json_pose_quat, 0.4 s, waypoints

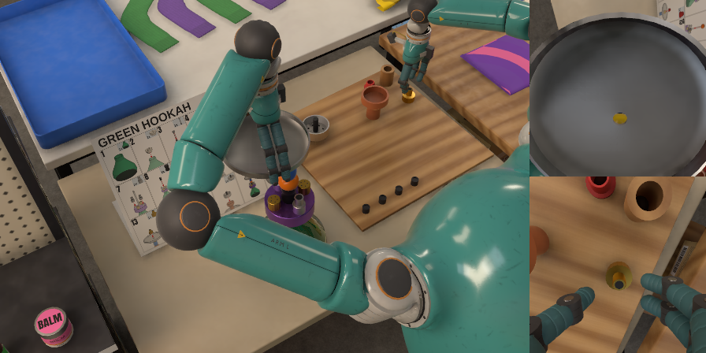R 571 -411 75, 0 0 -100, 26 -96 0, 44, tips 0 -31 145, 12 30 147, -12 30 147. L 426 191 372, 0 1 -100, 93 -36 0, 126, tips 0 94 132, 12 -91 135, -12 -89 136. Base. Camera -228 661 1231, 53 -37 -76, -63 -78 -5
{"right": {"position": [0.571, -0.411, 0.075], "rotation": [0.002, 0.991, 0.133, 0.001], "gripper": 0.044, "thumb": [0.000, -0.031, 0.145], "index": [0.012, 0.030, 0.147], "middle": [-0.012, 0.030, 0.147]}, "left": {"position": [0.426, 0.191, 0.372], "rotation": [0.004, -0.824, -0.567, -0.002], "gripper": 0.126, "thumb": [0.000, 0.094, 0.132], "index": [0.012, -0.091, 0.135], "middle": [-0.012, -0.089, 0.136]}, "base": [0.000, 0.000, 0.000]}

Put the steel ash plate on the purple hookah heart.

{"right": {"gripper": 0.043, "thumb": [0.000, -0.031, 0.146]}, "left": {"position": [0.414, 0.147, 0.355], "rotation": [0.003, -0.824, -0.567, 0.000], "thumb": [0.000, 0.084, 0.138], "index": [0.012, -0.083, 0.140], "middle": [-0.012, -0.081, 0.140]}}
